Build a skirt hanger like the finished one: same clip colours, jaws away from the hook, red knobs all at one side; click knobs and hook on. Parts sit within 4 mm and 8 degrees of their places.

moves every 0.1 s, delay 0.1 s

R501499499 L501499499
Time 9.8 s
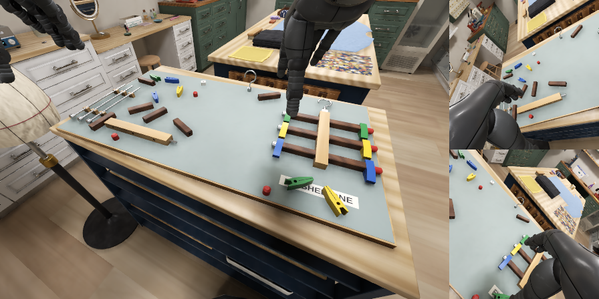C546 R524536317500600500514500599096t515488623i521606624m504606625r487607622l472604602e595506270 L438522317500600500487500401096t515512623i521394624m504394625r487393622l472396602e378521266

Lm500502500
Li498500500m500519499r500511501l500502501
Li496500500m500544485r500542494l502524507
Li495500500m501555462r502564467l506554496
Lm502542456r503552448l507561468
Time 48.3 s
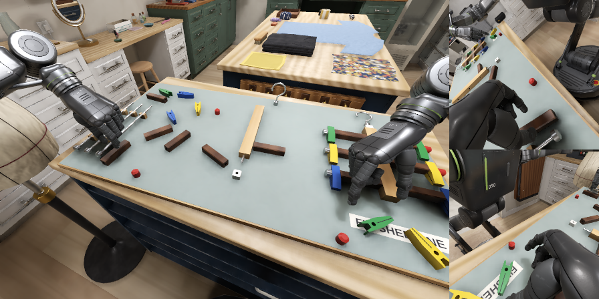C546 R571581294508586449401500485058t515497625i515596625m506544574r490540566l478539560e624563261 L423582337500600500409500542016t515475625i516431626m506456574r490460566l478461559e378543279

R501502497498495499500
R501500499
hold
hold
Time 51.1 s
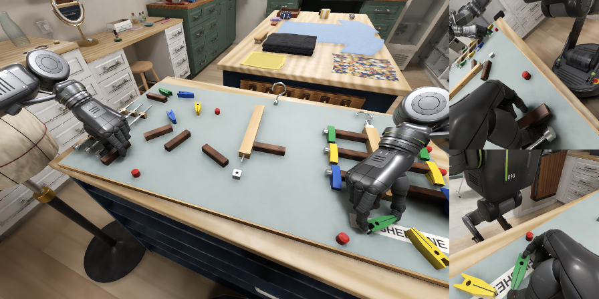C546 R573591288514584447403500474040t515506624i515580625m506544571r490540563l479540557e626564257 L424591338500600500409500542015t515474625i516432626m506456574r490460566l478461559e378546279

Rm500500497r500500497l500500498 Lt500495500i500507500
Lt500499499i500503499
Ri501482497m500500497r500501497l500501498 Lt500493497i501508497m500500499r500500499
Lt501486495i502514495m500500497r500500497l501500498
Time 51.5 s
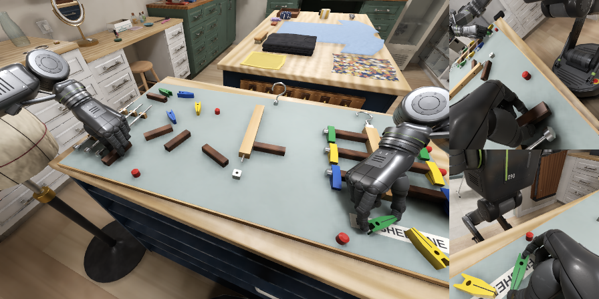C546 R573591288514584447403500474040t515506625i515579625m506544567r490540560l479540554e626564257 L424591338500600500409500542008t515470625i515438626m506456574r490460566l478461559e378546279

Rm500500497r500501498l500501498 Lt502481494i503516494
Lm500500497r500500497l501500497
Lt502483495m500500497r500500497
Rm500501499r500501499l500501499 Li502516494m500500497r500500497l500500498
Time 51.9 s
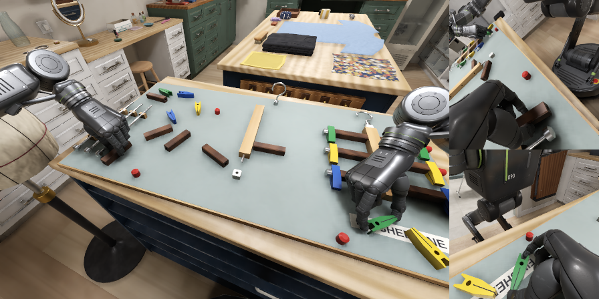C546 R573591288514584447403500474040t515506625i515579625m506544564r490541557l478541552e626564257 L424591338500600500409500542006t515468624i516439625m506456571r490460563l479460557e378546279

Lm500500497r500500497l500500498
hold
R501498499r499501499 L500497499m500500497r500500497l500499498
R501490499 L500490499
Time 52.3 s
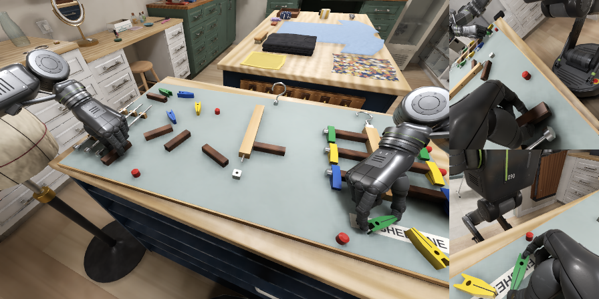C546 R573591288514584447403500474041t515506625i515579625m506545563r490542556l478542551e626564257 L424591338500600500409500542006t515468624i516439625m506456568r490460560l479460554e378546279

R500481499501499500500 L501483499500499500500m500500497r500499497l500499498
R498477502506495502500 L505479500500495500500
R495480506512491504500 L510481500500489500500m500500497l500499498
R490484516520486507500 L524484503500480500500m500499498r499499499e498492496
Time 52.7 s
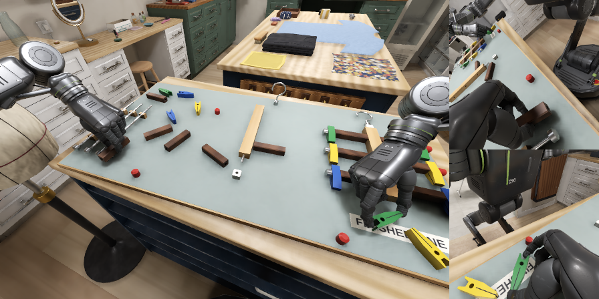C546 R573586288515585450404500472041t515506625i515579625m506545563r489543556l478542551e626562258 L424586338500600500408500540006t515468624i516439625m506456565r490459557l478459552e378545279

R486487524525482510500 L539487504500473500500e498491495
R483489530527479514500e489495517 L551489506500468500500
R482492533527478516500e491491514 L557492507500466500500r500498499
R483494534526479518500e492494512 L559494508501465500500
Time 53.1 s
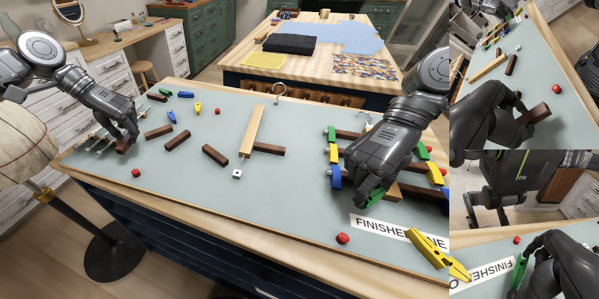C546 R568581298510597480413500451041t515506625i515579625m506545563r489543556l478542551e623560263 L437581340500600499400500508007t515468624i516439625m506455563r490458556l478458551e378541278

R483497536525479519500t499519499e491501512 L561496508501465500500
R484499536523479521500 L562496507501465499500
R483501537522478523500 L563497507501465499500
R484504536520478525500 L562500508501465499500
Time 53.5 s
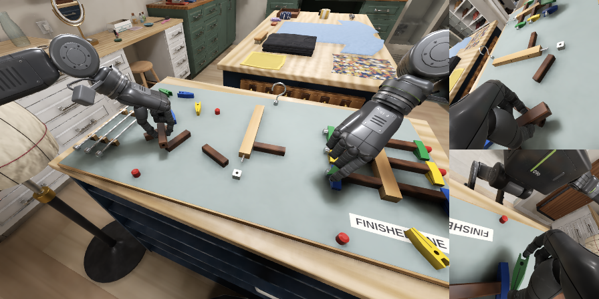C546 R560580314486598513430500429041t514506624i515579625m506545563r489543556l478542551e619560268 L460580343499600499407499463007t515468624i516439625m506455563r490457555l478458551e382536282

R485505536519479526500 L560501508501465500500e543465526
R486508535516480526500t502519499 L557502507501467500500e551464526
R487510532514481525500 L553503506501468500500e555467524
R490512523511484521500 L546505506501471499500e554475521
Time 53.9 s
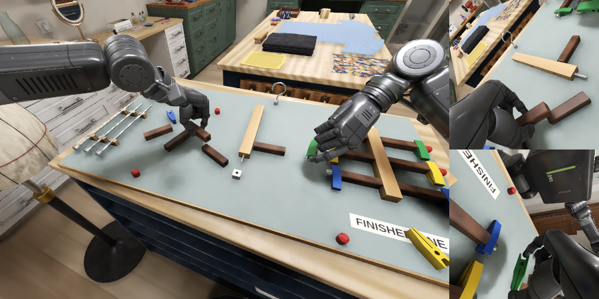C546 R552581328449582526453499412041t513506624i515579625m506545563r489543556l478542551e612567274 L483580346500600499433499425007t515468624i516439625m506455563r490457555l478458551e397523291

R494512514508488516500 L537506505501474499500
R497508506504493509500 L526508503500479499500
R499502501502497504500 L517508501500484500500
L507506500500490500500
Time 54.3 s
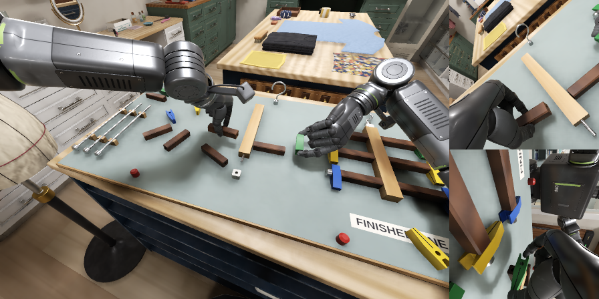C546 R548585335427565523469500405041t514506624i515579625m506545563r489543556l478542551e606572278 L498583348500600500463500407007t515468624i516439625m506455563r490457555l478458551e416515298

L502502499
hold
hold
hold
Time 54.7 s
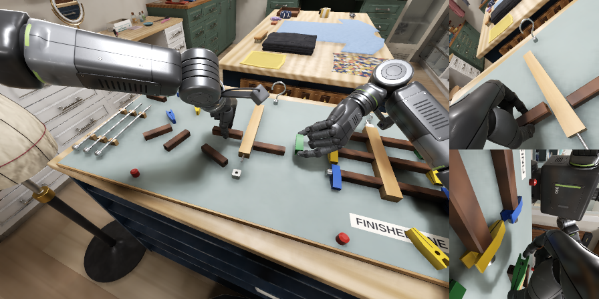C546 R548585335427564523470500405041t514506624i515579625m506545563r489543556l478542551e606572278 L500585349500600500471500404007t515468624i516439625m506455563r490457555l478458551e420515299

hold
R499498499
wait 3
L498501498
L497504498
L497508498
L498511499
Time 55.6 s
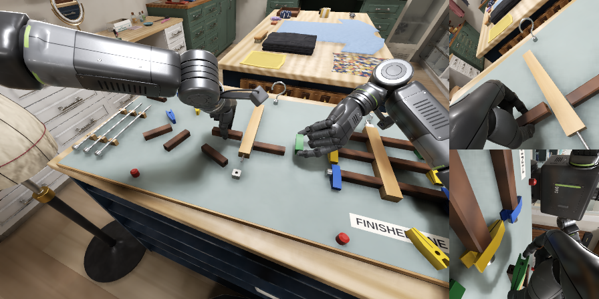C546 R548585335427564523470500405041t514506624i515579625m506545563r489543556l478542551e606572278 L500585348500600500471500404007t515468624i516439625m506455563r490457555l478458551e419515299

R499499500 L499511499
L499509499
L500506499
hold
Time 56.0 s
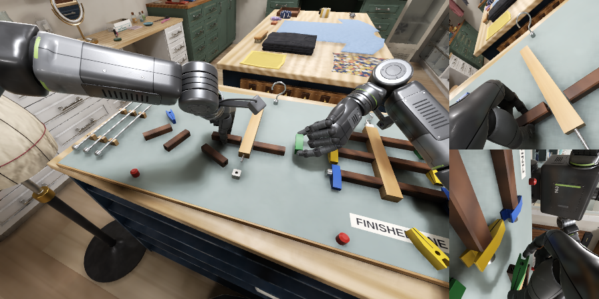C546 R548585335427564523470500405041t514506624i515579625m506545563r489543556l478542551e606572278 L499590348500600500471500404007t515468624i516439625m506455563r490457555l478458551e419517301

L500501499
hold
hold
hold
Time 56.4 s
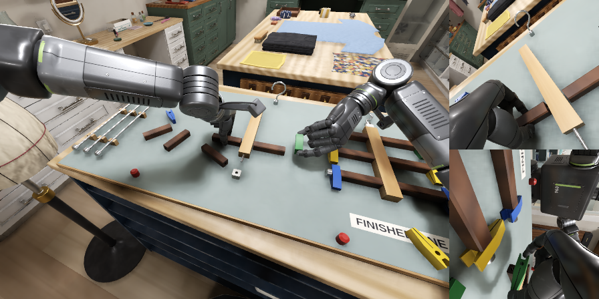C546 R548585335427564523470500405041t514506624i515579625m506545563r489543556l478542551e606572278 L499591348500600500471500404007t515468624i516439625m506455563r490457555l478458551e420518301

R498501498
R498503497499501500500
R498507497
R499510498e502502497
R499512499e501502498
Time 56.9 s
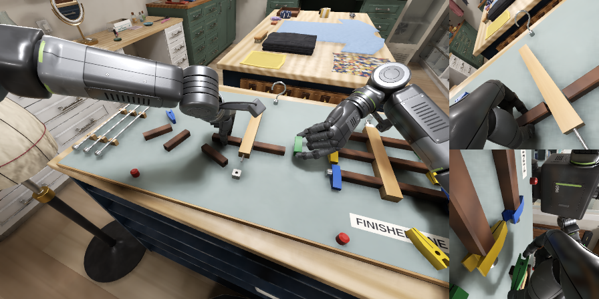C546 R548587335427564523469499405041t514506624i515579625m506545563r489543556l478542551e606573278 L499591348500600500471500404007t515468624i516439625m506455563r490457555l478458551e420518301

R500509499e500502499
R500506499
R499502499
R499501499
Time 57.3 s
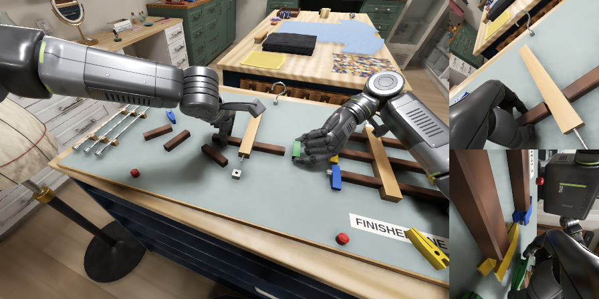C546 R548591335427564523469499405041t514506624i515579625m506545563r489543556l478542551e607574277 L499591348500600500471500404007t515468624i516439625m506455563r490457555l478458551e420518301

hold
hold
hold
R499499499500500499500t501510500i501491499 Lt501491498i501508498
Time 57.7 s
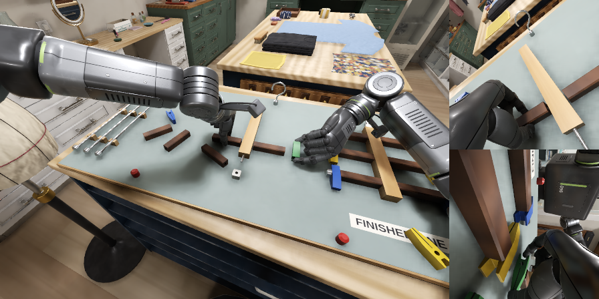C546 R548591335427564523469499405041t514506624i515579625m506545563r489543556l478542551e606575277 L499591348500600500471500404007t515468624i516439625m506455563r490457555l478458551e420518301

R499499499500500498500t500499500i500499500 L499499499500499499500t499500500i500501500
R499498499500500498500i500501500 L499499499500499498500t500501500i500499500
R499498499500500498500t500498500i500501500 L498499499500500498500t500501500i500499500
R499498499500500498500t500499500i500502500 L499499499499500498500t501502500i500498500
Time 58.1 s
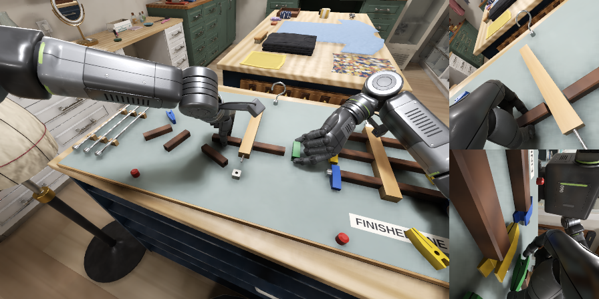C546 R548591335428566523469500405044t514504624i514581625m506545563r489543556l478542551e606574277 L499591348502600500472500404009t515470624i515437626m506455563r490457555l478458551e419518301

R499498499500500498500t500498500i500503500 L499497499499500498500t501502500i500497500
R499498499499500498500t500493500i500512500m500499504r500500503l501498502 L499489499t500509500i500491500m500502503r500502504l500501503e499495497
R499497499t500494500m500499507r500499504l500499503 L498480500t500509500i500490500m500501504e498490494
R499491499t501497500m500498507r500498507l501498505 L491475501501495500500m500502507r500502507l501502506
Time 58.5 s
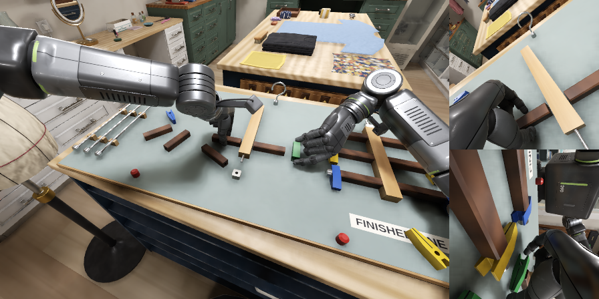C546 R548591335430568523469500405052t514499624i514589625m506544565r490542557l478541552e606574277 L499589348504600499472500404017t515476624i515431626m507456564r490458557l478459552e418518300

R500483499t501502500i501502500m500500506l500499503 L480475503501488501500m500501507r500500504
R499474499501500501500t501503500m500500504r500500504 L460479506500480501500t500501500m500500506r500500504l500500503
R499470499501500502500m500501503r500500502l500500502 L444483509500475501500m500499504r500500502l500500502e477491483
R499472499501500503500r500500502 L433489511500472501500r500500502l500500502e473495482
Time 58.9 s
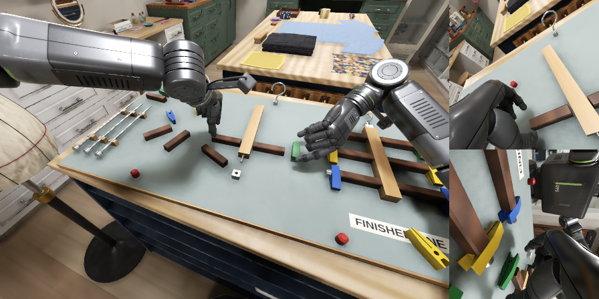C546 R548585335429567523469500405053t515500624i515593625m506543573r490541563l478540556e606571279 L489581350503600500489500401024t515481624i515426626m507457572r490459563l478460557e414514297

R500478499501500503500m500500501 L431492512500471502500r500500502e475497483
R500487499r500500502l501500502 L434496512499472502500m500500501e474508489
L439499511500474502500r500501501l501500501e476514493
L448503509500477501500r500501501
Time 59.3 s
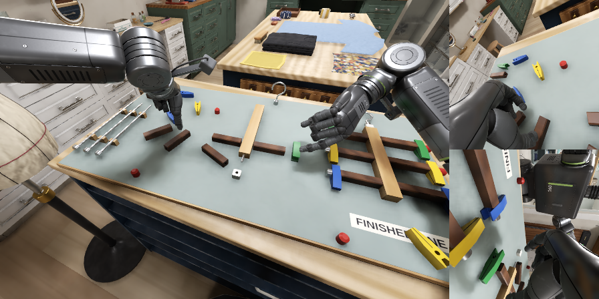C546 R548577335427565524469500405053t515500624i515593625m506544574r490541566l478540558e606569279 L464578355501600500527500404025t515481624i516426626m507456574r490459565l478461559e404513290

Rl500499501 L457506507500481501500e486514498
L469508505499484501500e491514502
L480510503500488502500e496513505
L490507501500493501500
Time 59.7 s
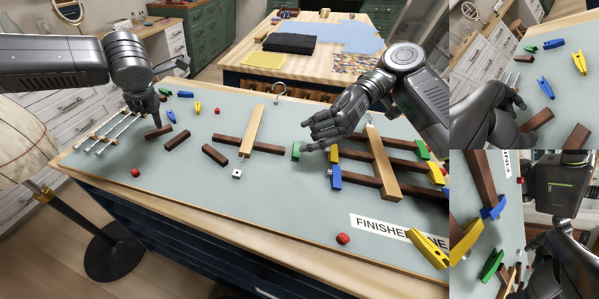C546 R548577335427565524469500405053t515500624i515593625m506543574r490541566l478539560e606569279 L448581358501600500550500413025t515481624i516426626m507456574r490460566l479461560e397519289

hold
hold
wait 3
L501498499
hold
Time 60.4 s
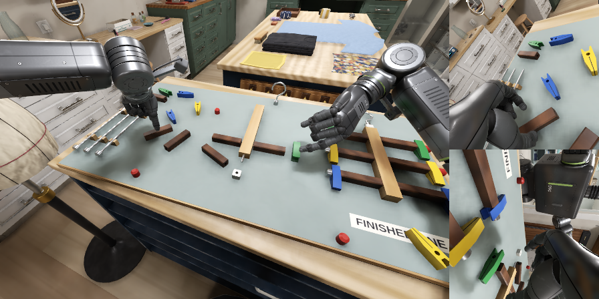C546 R548577335427565523469500405053t515500624i515593625m506543574r490541566l478539560e606568279 L446582358500600500553500415025t515481624i516426626m507456574r490460566l479461560e397521289

L501498499
hold
hold
L501506499t500495500i500505500
L501514499
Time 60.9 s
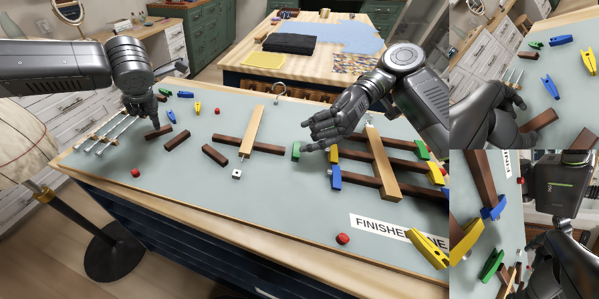C546 R548577335427565523469500405053t515500624i515593625m506543574r490541566l478539560e606568279 L447582358500600500553500415024t515481624i516426626m507456574r490460566l479461560e397521289

L501519498t500495500i500505500
L500517499t500496500i500506500
L500513499t500496500i500506500
L500508499t500496500i500506500
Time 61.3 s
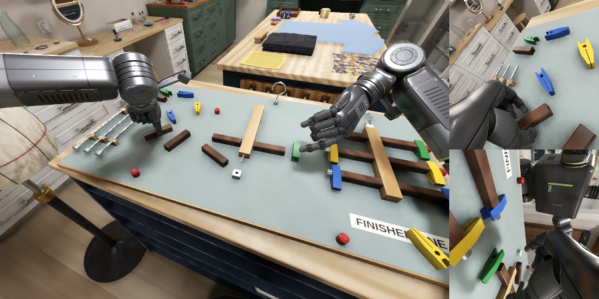C546 R548577335427565523469500405053t515500624i515593625m506543574r490541566l478539560e606568279 L447589358500600500553500415015t515475624i516433626m507456574r490460566l479461560e397523291

L500504498t500495500i500506500
Lt500495500i500506500
Lt499495500i500506500
Lt500496499i501506498
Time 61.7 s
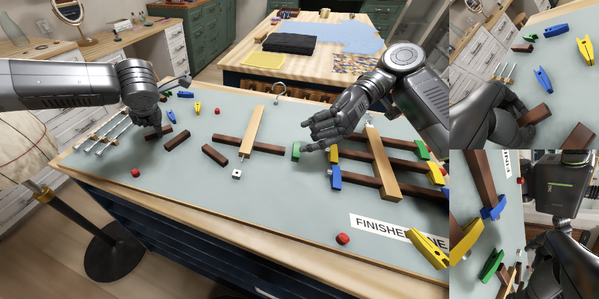C546 R548577335427565523469500405053t515500624i515593625m506543574r490541566l478539560e606568279 L447591358500600500553500415008t515471625i515438626m507456574r490460566l479461560e397524291

Lt501490497i502512496m500500497r500500498l500500498
Lt502484494i503517493r500500497
Lt502482494m500500497l500500497
L500494499t502481494i503518493m500500497r500500497
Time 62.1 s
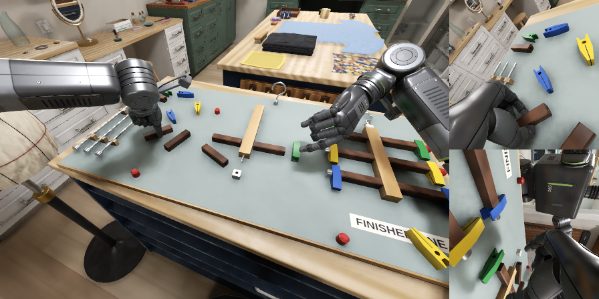C546 R548577335427565523469500405053t515500624i515593625m506543574r490541566l478539560e606568279 L447591358500600500553500415007t515470624i516441625m507456572r490460564l479461558e397524291

L500484499m500500497r500500497l501500498
L507477502500503500500m500500497r500500497l501499498e506489499
L519476507500509500500m500500497r500500497l501499498
L535480515500515501500
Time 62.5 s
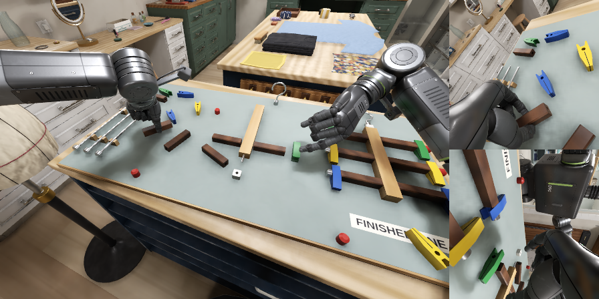C546 R548577335427565524469500405053t515500624i515593625m506543574r490541566l478539560e606569279 L449586359500600500551500414007t515470624i516441625m507456568r490460561l479460555e397523291

L550486522500520500500m500500497r500499497l500500498
L561490526500522500500e540498523
L565493527500522500500m500500497l500500498e544500523
L566495527501522500500e547504523
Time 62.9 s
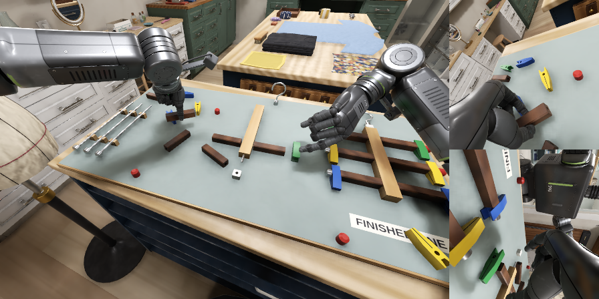C546 R548577335427565523469500405053t515500624i515593625m506543574r490541566l478539560e606568279 L468580367499600499527500404007t515470624i516441625m507456565r491459558l479460553e408520297

L566496527501522499500m500499498r499499499l500499499e546509521
L564499527501522499500e549514521
L561501526501521499500e550517519
L554504523501520500500r500499499l500499499
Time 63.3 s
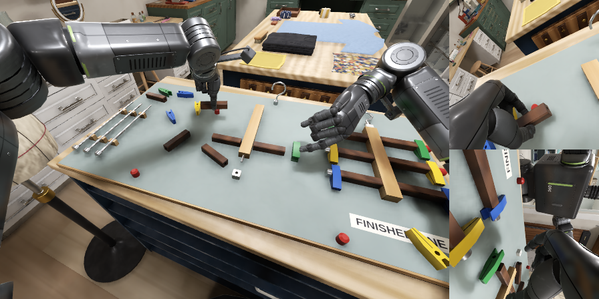C546 R548577335427565524469500405053t515500624i515593625m506543574r490541566l478539560e606569279 L493580378499600499498499400007t515470624i516441625m507455563r490458557l478459552e426523305

L545506519501518500500
L534507515501515499500
L523509510501511499500
L513508506501508499500
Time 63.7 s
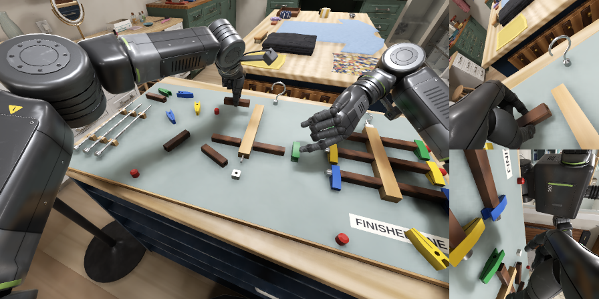C546 R548577335427565523469500405053t515500624i515593625m506543574r490541566l478539560e606568279 L510583385499600500476500403007t515470624i516441625m507455563r490458556l478458551e441530310

hold
hold
L499499499
hold
hold
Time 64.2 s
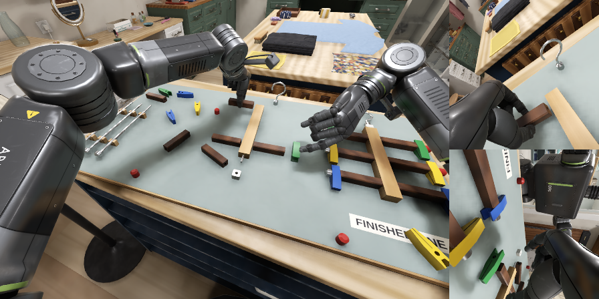C546 R548577335427565524469500405053t515500624i515593625m506543574r490541566l478539560e606568279 L512585387500600501470500404007t515470624i516441625m507455563r490458556l478458551e444533311

L498501499
L497505498500499500500
L497509498
L498511498
L499511499
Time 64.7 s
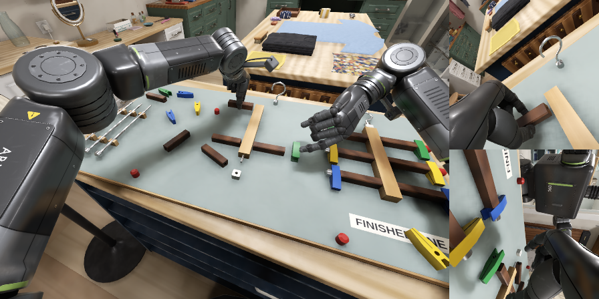C546 R548577335427565523469500405053t515500624i515593625m506543574r490541566l478539560e606568279 L512587387500600500471500404007t515470624i516441625m507455563r490458556l478458551e444534311

L499509499
L499506499
L499503499
hold
